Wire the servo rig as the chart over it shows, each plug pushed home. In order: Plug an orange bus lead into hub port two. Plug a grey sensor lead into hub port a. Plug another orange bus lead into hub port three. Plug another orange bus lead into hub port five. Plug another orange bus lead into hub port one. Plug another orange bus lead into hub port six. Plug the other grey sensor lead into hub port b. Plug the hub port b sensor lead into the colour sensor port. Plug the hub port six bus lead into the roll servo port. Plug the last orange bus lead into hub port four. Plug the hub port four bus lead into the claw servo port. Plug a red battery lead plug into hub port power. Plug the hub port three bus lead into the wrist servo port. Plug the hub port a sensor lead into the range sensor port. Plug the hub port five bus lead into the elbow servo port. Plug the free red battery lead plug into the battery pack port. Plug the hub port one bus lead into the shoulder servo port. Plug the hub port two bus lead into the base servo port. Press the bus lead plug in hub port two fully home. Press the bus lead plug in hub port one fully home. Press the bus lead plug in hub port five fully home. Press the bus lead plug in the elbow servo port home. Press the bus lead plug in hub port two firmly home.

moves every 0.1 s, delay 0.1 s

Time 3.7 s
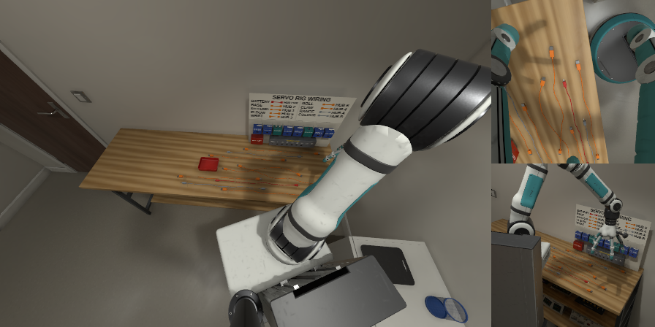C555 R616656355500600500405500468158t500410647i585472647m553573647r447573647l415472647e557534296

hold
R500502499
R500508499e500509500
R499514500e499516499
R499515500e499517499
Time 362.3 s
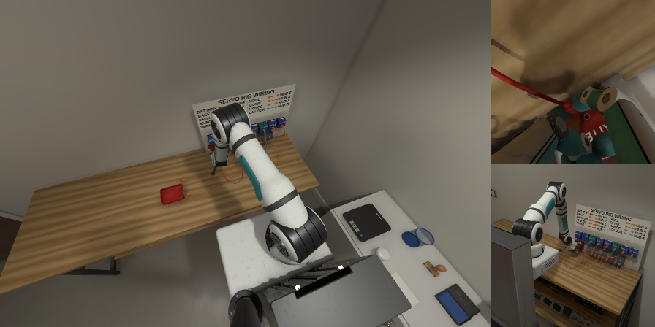C556 R456727418479576562476434571036t500528600i511497644m516520608r485519606l488497645e492586345

hold
R501498499
R501496500
R501494501
R500494501500501500500
R500494502
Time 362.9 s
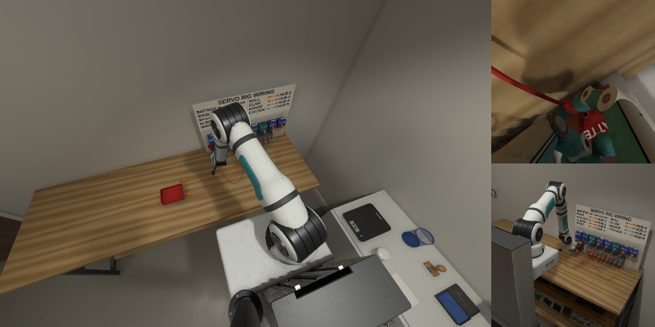C556 R456726418479575562476434571036t500528600i511497644m516520608r485519606l488497645e492585345

R500494503
R500496504
R500497504
R500498504
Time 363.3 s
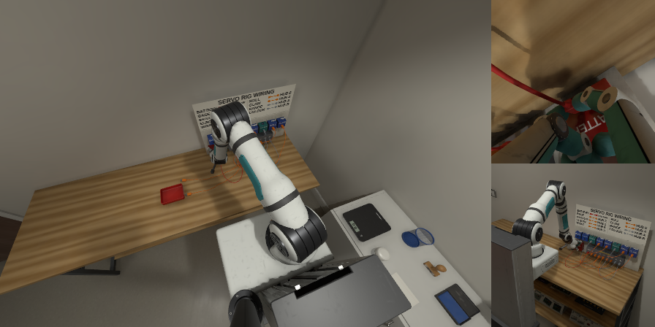C556 R456724420479576562476434572036t500528600i511497644m516520608r485519606l488497645e493585344

R500498504
R500499502
R500499502
hold
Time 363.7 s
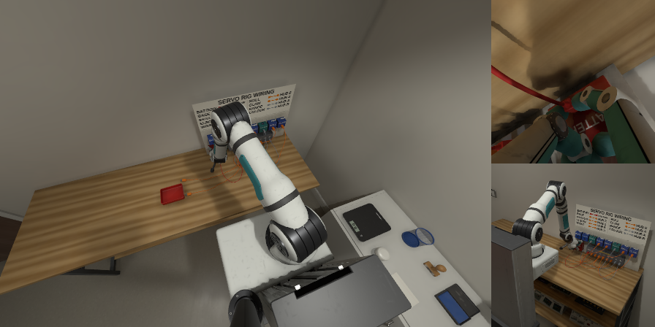C556 R455724421479576562476435572036t500528600i511496644m516520608r485519606l488496645e493585345

hold
hold
R500499501
R500498502
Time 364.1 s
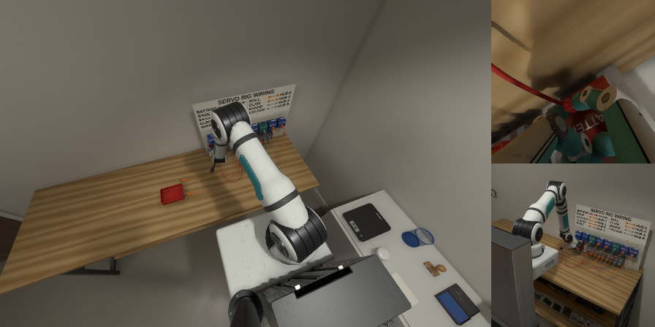C555 R455724421479576562476435572036t500528600i511496644m516520608r485519606l488496645e493585345

R500498504
R499498505
R499498505501500500500
R499497506
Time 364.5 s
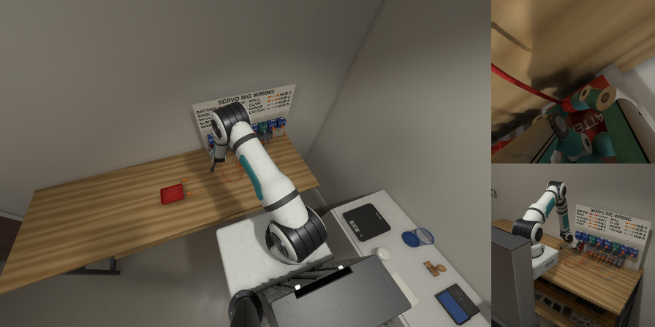C555 R455724422479576562476435572036t500528600i511495645m516520608r485519606l488495645e493585345

R499497507
R499498506
R499497506
R499497507
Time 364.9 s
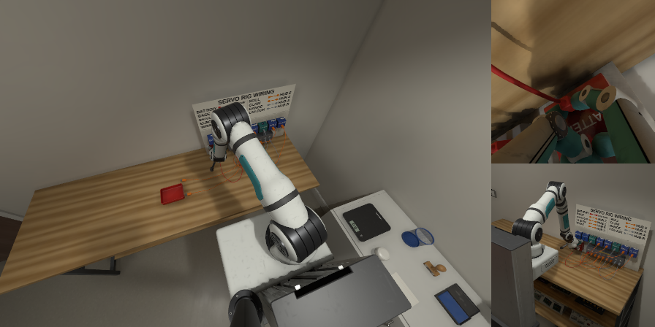C555 R454724423479575562476434572035t500528600i511495644m516519607r484518606l487495645e493586346

hold
hold
Ri506498500m500501500r500501500l494498500
Rr500501500
Ri506499500r500501500
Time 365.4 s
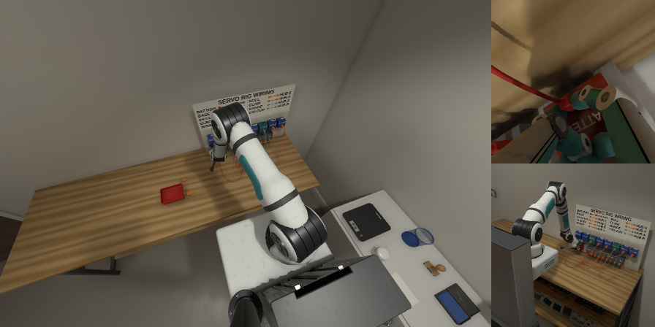C555 R454724424479575563476434571035t500528600i511494644m516519606r484517606l487494645e492586346

Ri506499500m500501502r500501501l496499500
Ri502499500l500501500
Rl501501500
Ri499500500l502501500
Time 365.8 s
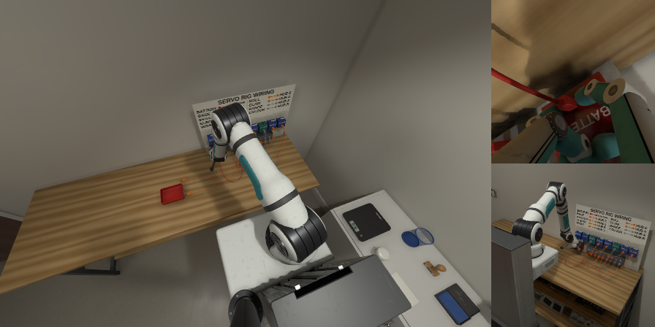C555 R454724424479575563477433571033t500528599i518492644m516518605r484516606l482493645e492586346

hold
Rl501500500
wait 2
R501498503
R502498500
R503499497
R504500493i499500500
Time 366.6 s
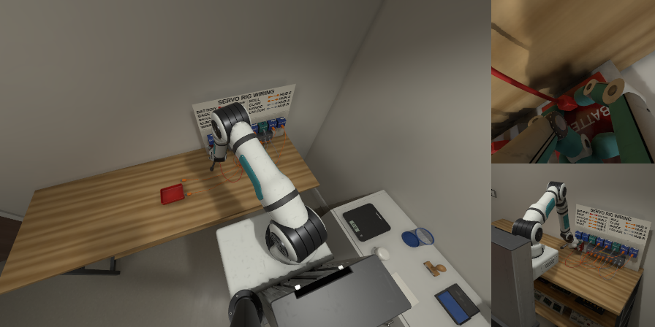C555 R454724424479575563476433571034t500528600i517493644m516518605r484516606l483494645e493586345

R506501489
R506501488500499500500i499501501
R505500491500499500500i499502502l500500501
R503500495
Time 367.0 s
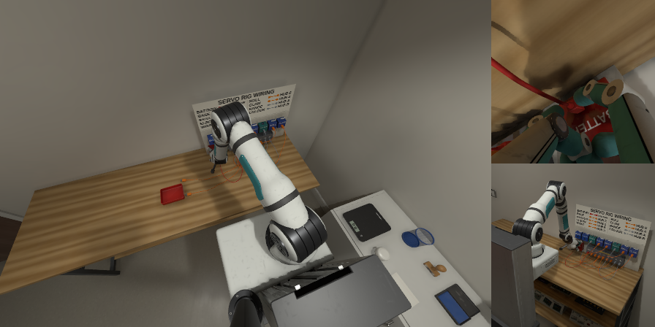C556 R456725419478575563475434571035t500528600i516493645m516519607r484517607l483494645e493585345

R502500497l500501501
hold
Rl500501500
hold
Ri494502500l506502500
hold
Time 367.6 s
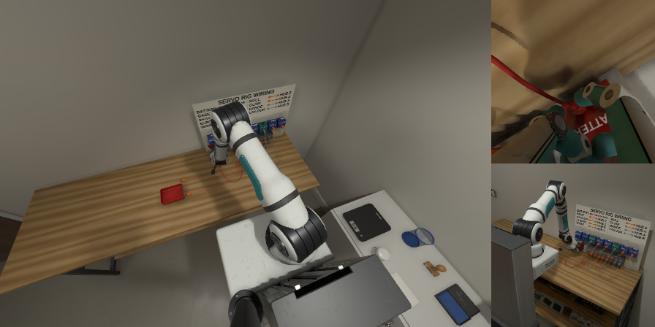C556 R456725419479575562475434571035t500528600i516494646m516519607r484517607l483495646e493585344

Rl506502500
Ri495502499l506502499
Ri497502500l505501500
Ri494503499l503501500
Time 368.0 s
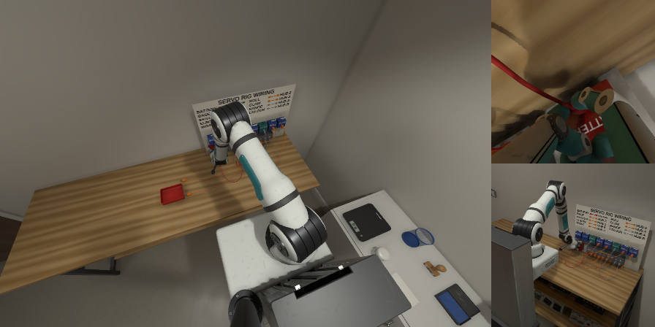C556 R456725419479575562475434571035t500528600i510496646m516519607r484517607l489497647e493585344

Rl505502499
Rl507502498
Ri493503498l509502497
Ri493504496l510503495
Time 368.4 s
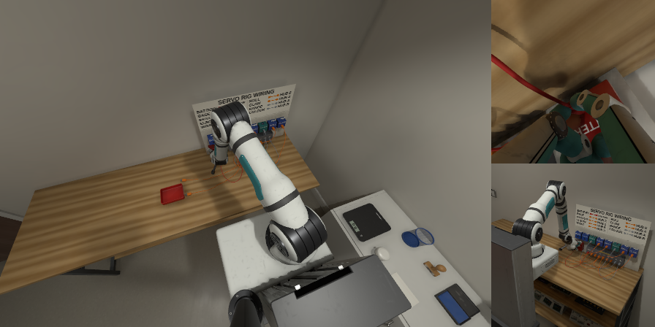C555 R456725419479575562475434571035t500528600i509497648m516519607r484517607l490497648e493585345

Ri491504495l508502495
Ri495503496l505501497
hold
hold
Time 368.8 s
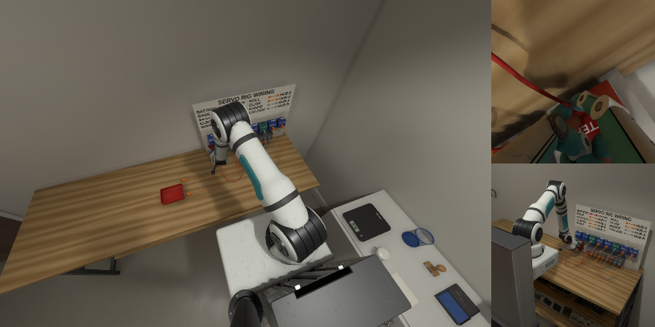C555 R456725418479575562475434571035t500528600i509498648m516519607r484517607l491497648e493585345

R500499502
R500498504
R499498506
R498498509
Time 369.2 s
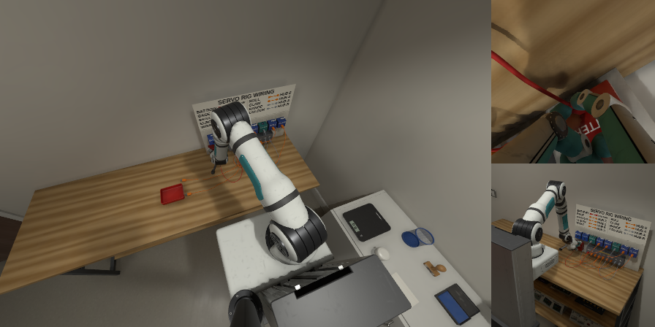C555 R456725419479576562475434571035t500528600i509496648m516519607r484517607l492496648e493585345

R497498511
R497497512i498503498l501504498
R497496512i497508497l499508498
R497497512i495512496l500510498
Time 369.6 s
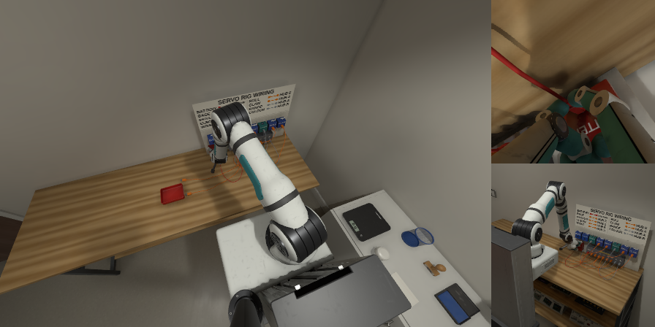C555 R455725421479576561475435572035t500528600i509492648m516519607r484517607l491491648e492585346

Ri493513494l503511496
R497497511i492513495l507513494
Ri493512495l508513494
hold
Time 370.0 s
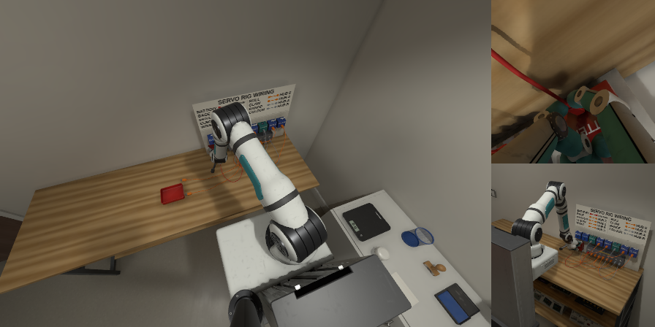C555 R455725421479577561475436572035t500528600i508493647m516519607r484517607l490492647e492586346

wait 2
R498495511
R498494511
R498494511
R498495510
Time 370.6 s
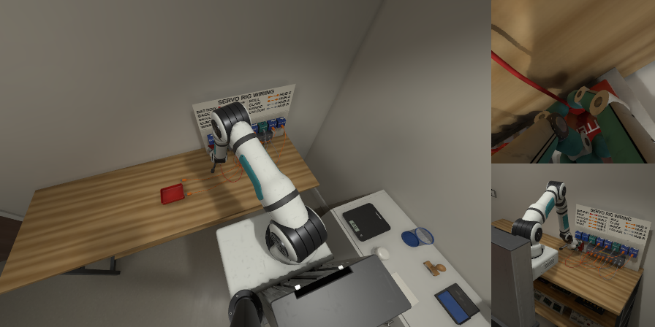C555 R455725421479576561475435572035t500528600i508494647m516519607r484517607l490494647e493585346

R498495509
hold
R498495509
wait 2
R499496507
R500497505
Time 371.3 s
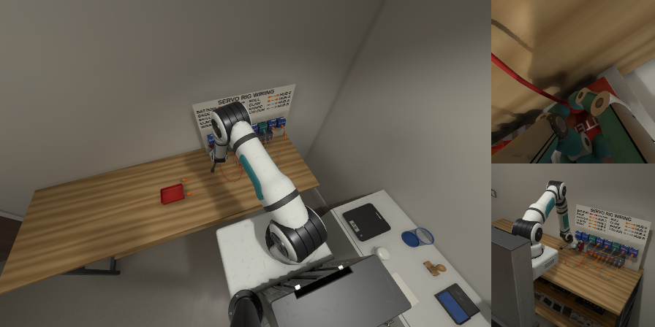C555 R455724421479576561475435572035t500528600i508495647m516519607r484517607l491495647e493585346

R500498503
R501498500
R501499499
R502499499i498500500l503500500
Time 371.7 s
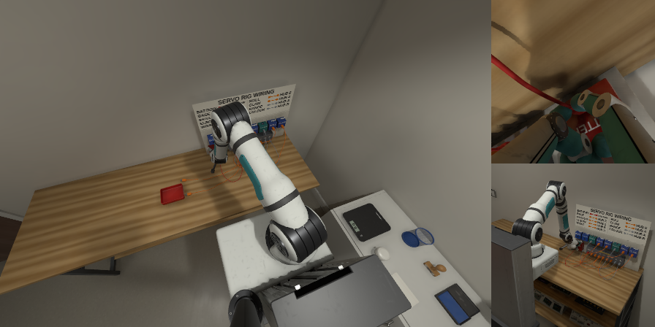C555 R456725420479576562475435572035t500528600i509498647m516519607r484517607l491498647e493585345

R501498499i497498500l505498500
R501497500i496496499l506496499
R501499500500500500500i494496497l508497498
Ri493497496l509498496
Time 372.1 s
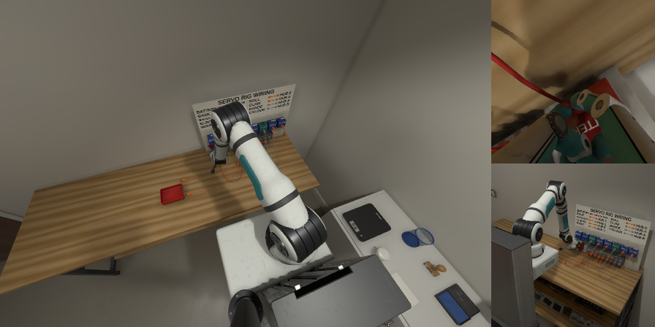C556 R456725420479575562475434571035t500528600i509496648m516519607r484517607l491496648e493585345

Ri505495501l496495501
R501499499l495496501
Ri506498501l494497501
Ri506500500l494500501
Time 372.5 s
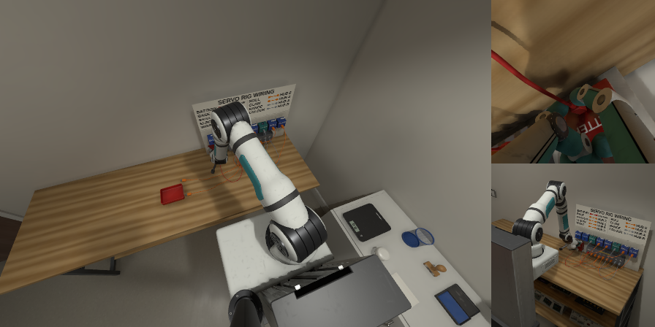C556 R456725419479575562475434571035t500528600i513492649m516519607r484517607l489492649e493585345

Ri505502500l493501500
Ri503502499l494501500
Ri501501499
Rl499501498
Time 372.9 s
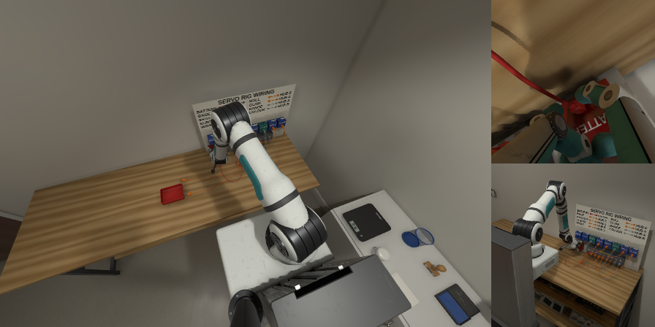C556 R456725420479575562475434571035t500528600i518494648m516519607r484517607l482493649e493585345

Ri500500499l501501498
hold
Rl501500499
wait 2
Ri494502500l506502500
hold
Rl506502500
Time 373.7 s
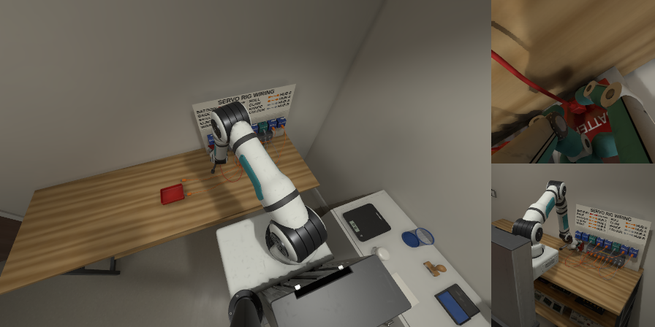C556 R456725420479575562475434571035t500528600i517494647m516519607r484517607l484494647e493585345

Ri494502499l506502499
hold
hold
Ri498501500l503501500
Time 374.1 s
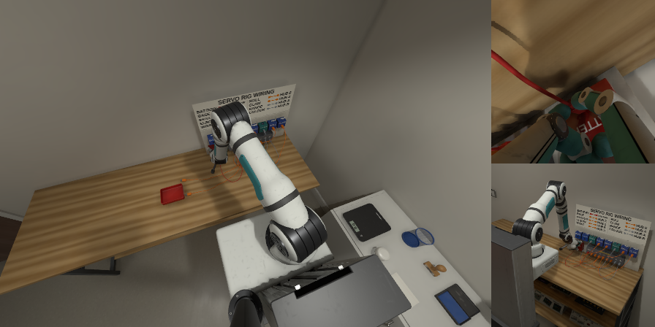C556 R456725420479575562475434571035t500528600i510497647m516519607r484517607l490497647e493585345

Ri496502500l505502499
Ri494502499l506503499
Ri494502498l507503497
Ri493502496l507503496
Rl506502496
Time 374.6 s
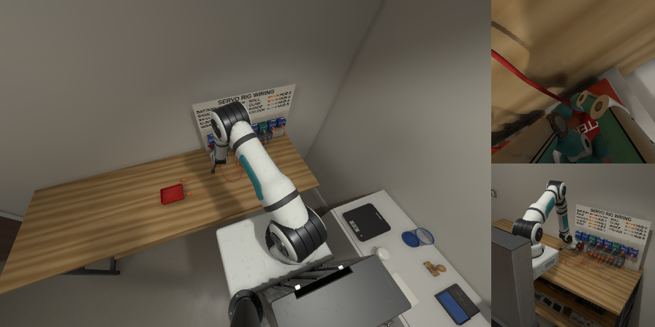C555 R456725419479575562475434571035t500528600i508498648m516519607r484517607l492498648e493585345

Ri495501497l504500497
R500499502
R500498503
R500498505
R499498507
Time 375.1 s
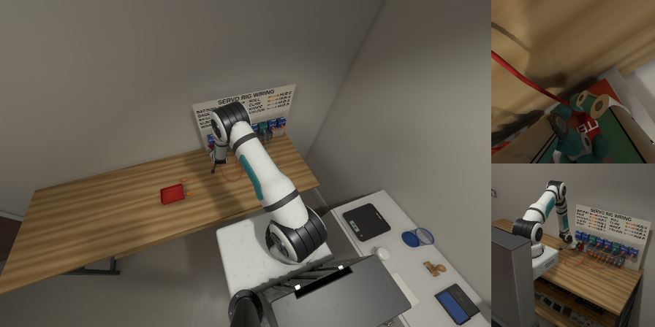C555 R456725420479576562475435571035t500528600i508497647m516519607r484517607l491497648e493585345

R498497509i500502499l502502499
R497497511i500504498l503505498
R497497511i501507498l504508496
Ri499511497l505512495
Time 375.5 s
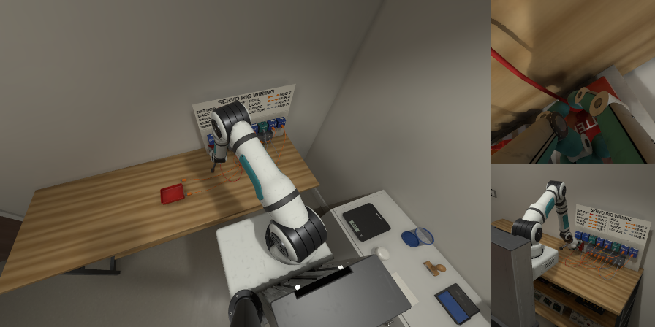C555 R455724422479576561475435572035t500528600i508493647m516519607r484517607l491493648e493585346

R497498510i496511497l507512494
Ri495512497l507512495
hold
hold
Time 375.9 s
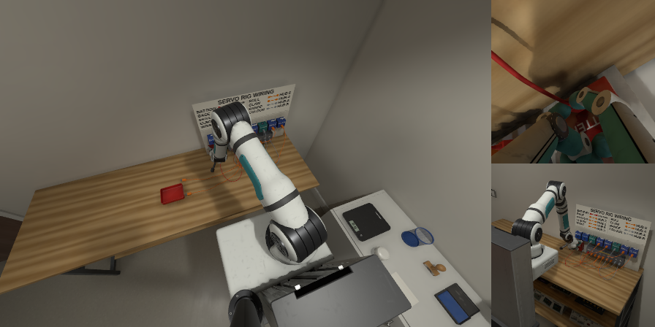C555 R455724422479577561475436572035t500528600i509495647m516519607r484517607l492495647e492585346

R498498509
R499498507
R499499504
R500499502
R500499501
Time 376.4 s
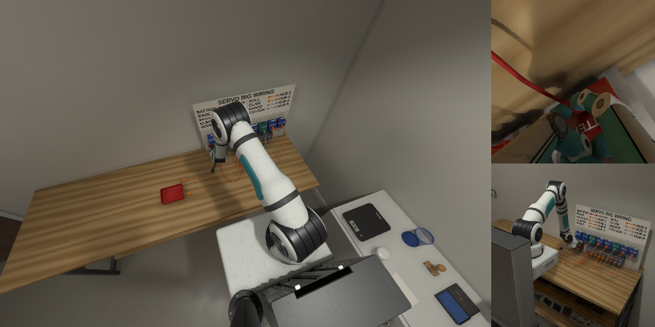C555 R456724421479576561475435572035t500528600i509497647m516519607r484517607l492497647e493585345

R501499501i498499500l501499500
Ri497496499l502496500
R500498502i496494499l503494500
Ri495495498
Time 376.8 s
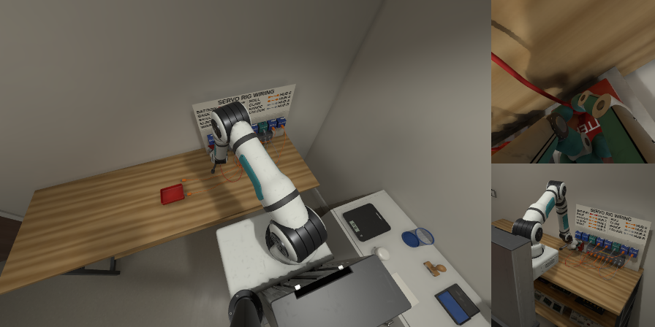C555 R456725420479576562475435571035t500528600i509498647m516519607r484517607l491498647e493585345

Ri494498497l505498498
Ri493501496l506502497
Ri505496501l495497501
hold
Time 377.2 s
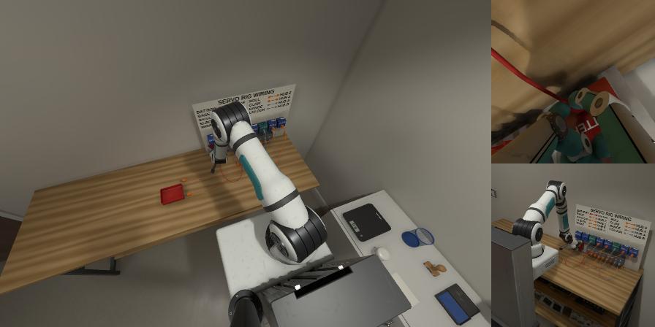C555 R456724420479575562475434571035t500528600i508494647m516519607r484517607l491494648e493585345

Ri505496500
Ri506499500l494498500
Ri505502500l494500500
Ri504503500l495502500
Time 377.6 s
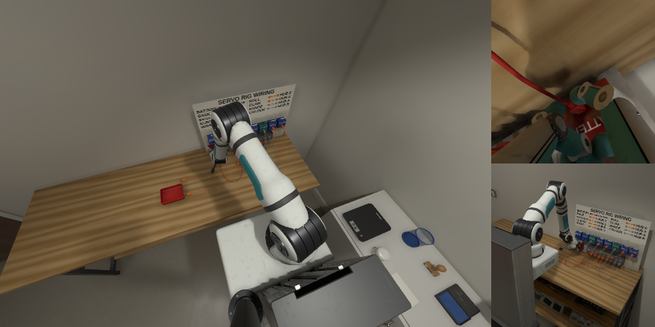C556 R456725420479575562475434571035t500528600i513491647m516519607r484517607l486491648e493585345

Ri502503499l499503499
hold
hold
Rl500500499
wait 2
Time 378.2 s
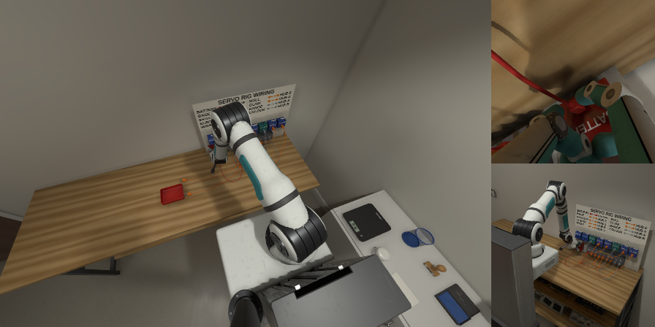C556 R456725420479575562475434571035t500528600i517494647m516519607r484517607l483494647e493585345

R503495496
R504491492
R503484485500498500500
R502479479500495500500
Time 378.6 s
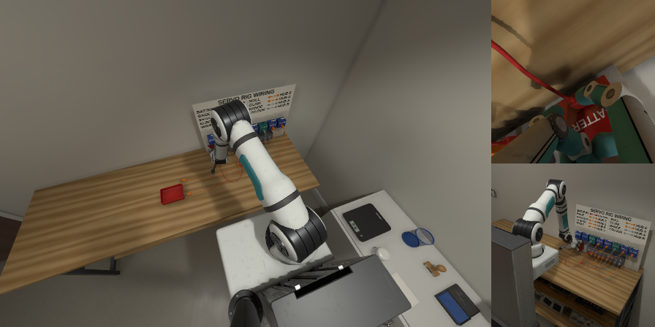C556 R456722418479575562475434571035t500528600i517494647m516519607r484517607l483494647e493583344

R497479470500490500500
R491482464500484500500
R483489461500476500500
R477496459499471500500
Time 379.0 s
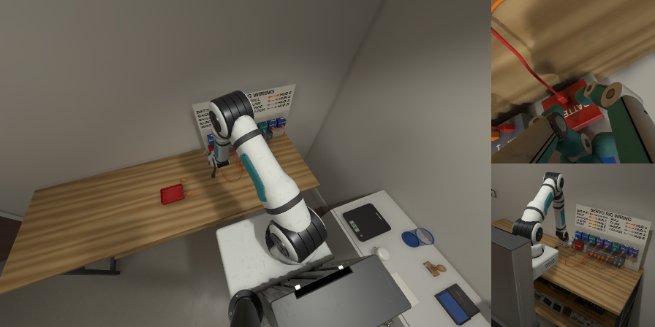C555 R453714405468575557462434565035t500528600i517494647m516519607r484518607l483494647e494573339

R474501457499468501500
R472502457500466501500
R471502457500466501500
R470502456499466500500
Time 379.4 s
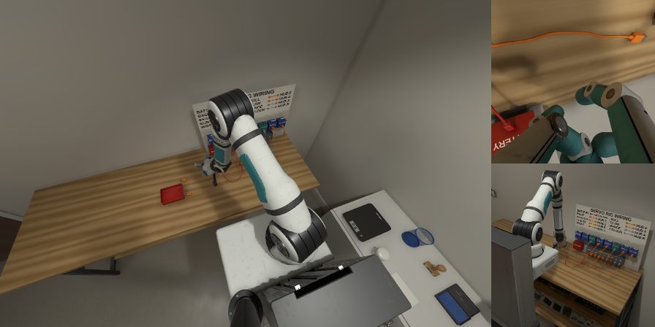C556 R441715386445575537437434541035t500528600i517494647m516519607r484518607l483494647e494571337

R470502457499466500500
R471502458499466500500
R472504460499467501500
R474506463499470501500
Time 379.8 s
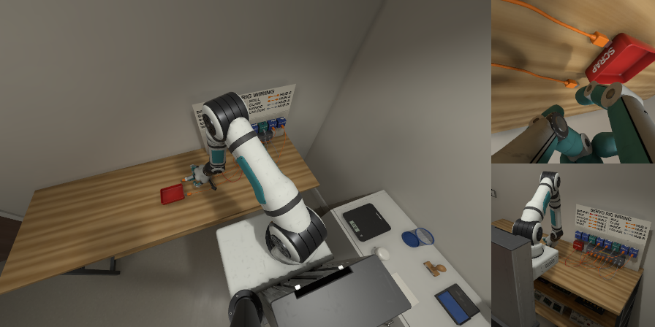C555 R427716367435576506424435507035t500528600i517494647m516519607r484518607l483494647e491572336

R479509470500476500500
R485510479500483500500
R492509488500490501500
R498507495500495501500
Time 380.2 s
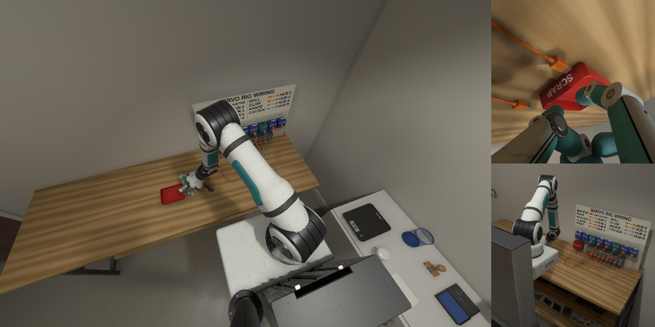C555 R419720356436576486426435483035t500528600i517494647m516519607r484518607l483494647e486577335

R500503498
hold
hold
hold
R502503500
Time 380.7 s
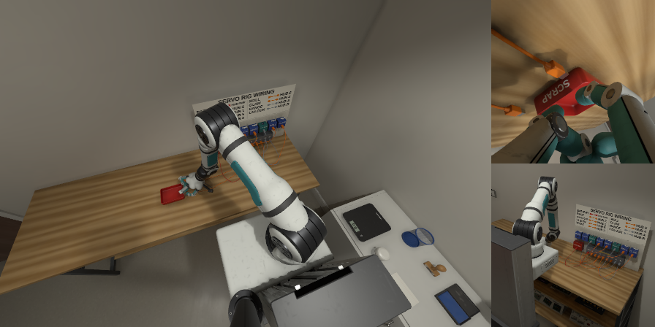C555 R418721355436575484427434481035t500528600i517494647m516519607r484518607l483494647e484580336

R502506500
R501510500499499500500
R501513500500498500500
R501516500
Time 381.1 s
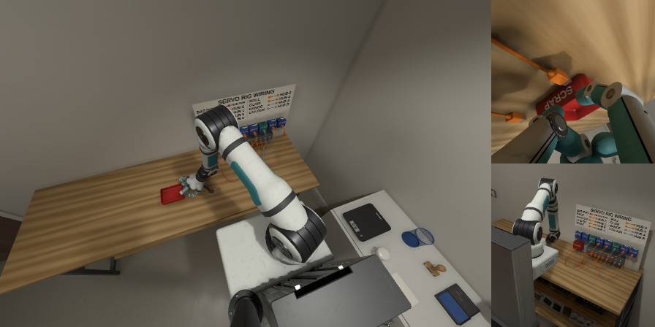C555 R418725355437575483427434481035t500528600i517494647m516519607r484518607l483494647e484582337

R501516500500499500500
R501514500
R502510500
R501506499
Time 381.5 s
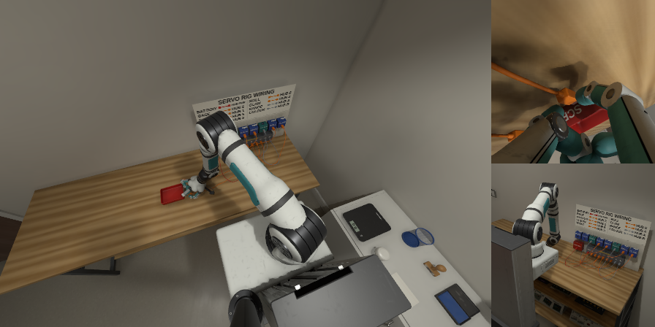C556 R418732355437576482427435480035t500528600i517494647m516519607r484518607l483494647e482589339

R501503499
R501501499
hold
Rl499500500
hold
Ri494502500l501501501
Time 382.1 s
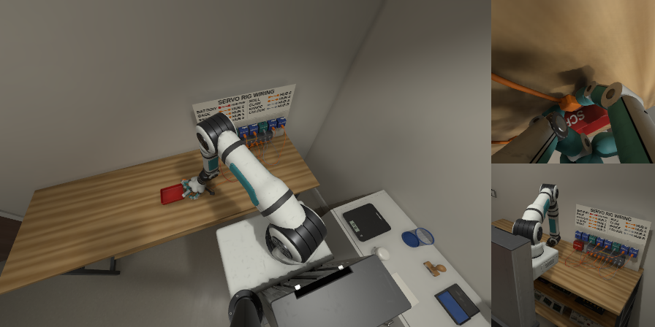C555 R418734355437576482427434480035t500528600i517495646m516519607r484518607l483494646e482591339

Ri498500500l508503498
Ri491503496l504501499
Ri489503495l510503496
Ri488503494l511502495
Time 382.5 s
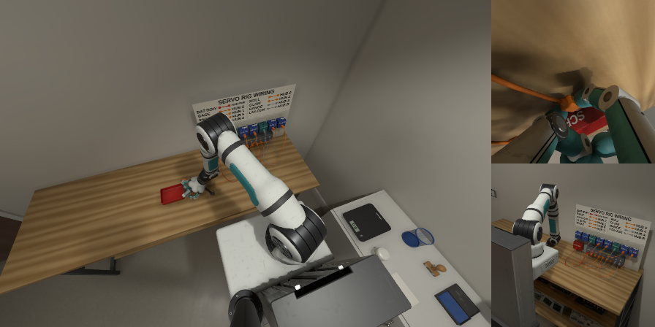C555 R418734355437576482427435480035t500528600i514496646m516519607r484518607l486496646e482591339

Ri488502493l512502494
Ri487502492
Rl511501494
Ri488501493
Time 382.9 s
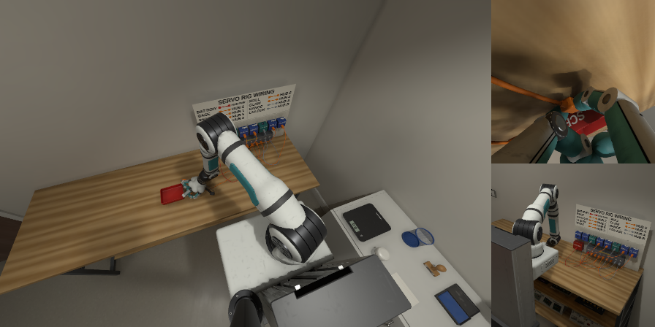C555 R418734355437576482427435480035t500528600i512498645m516519607r484518607l486497646e482591339

hold
hold
R501496500
R501491500
R502481499
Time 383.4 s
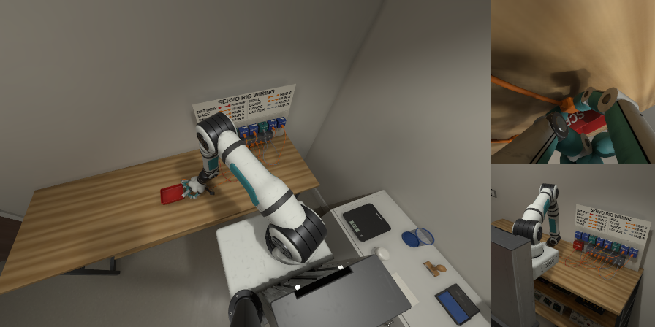C556 R418733355437576482427434480035t500528600i512498645m516519607r484518607l486497646e482590339

R503473500500501500500
R506464505500504500500
R512459510500509500500
R520457517500515500500
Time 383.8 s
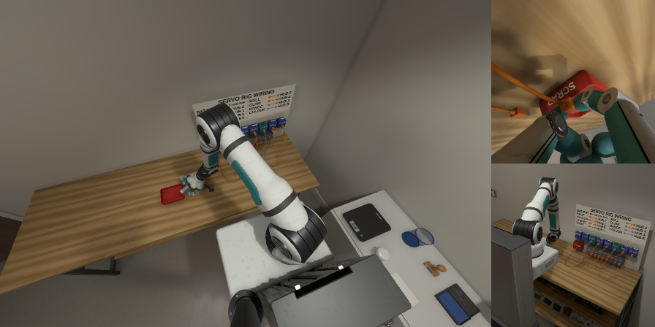C556 R420720357436576485426435483035t500528600i512498645m516519607r484518607l486497646e485581337

R526458524500521500500
R533460531500526500500
R536463535500529500500
R538466537500531500500
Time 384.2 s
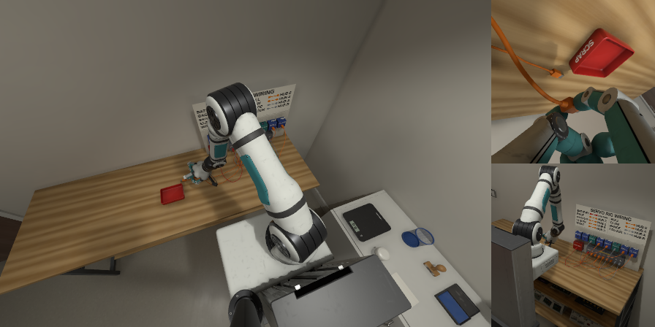C555 R432703369435576507425435508035t500528600i512498645m516519607r484518607l486497646e495564332

R539469538500532500500
R540476539500532500500
R540484541501532500500
R542495544501532499500
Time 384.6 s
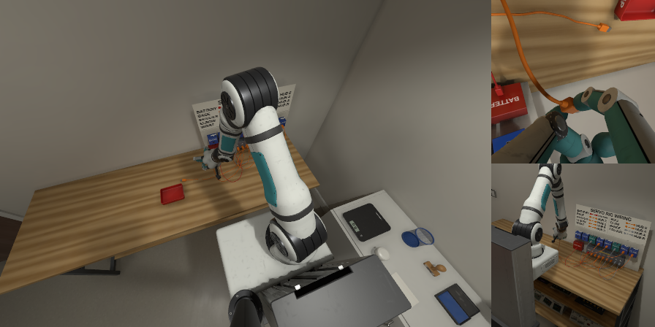C555 R448692386445575535437434542035t500528600i512498645m516519607r484518607l486497646e505553327

R542502545500531499500
R540507546500530500500
R537510544501528500500
R528512541501523499500
